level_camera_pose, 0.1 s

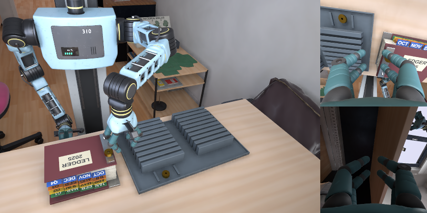R -386 816 772, 38 -13 -91, 8 -98 18, 16, tips 19 -16 131, 19 17 131, -19 16 131, -19 -16 131. L -85 546 540, -1 100 8, -86 4 -51, 35, tips 19 25 131, 19 -25 131, -19 -25 131, -19 24 131. Base. Camera 1438, 4 59 81, 100 -6 0
R403704443538487409508402518016t500500500i500500500m500500500r500500500 L479637385499600508414504449035t500500500i500500500m500500500r500500500 B500500500

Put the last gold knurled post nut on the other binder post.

R403704443538487409508402518017 L487636383497600503458502409034t500501500
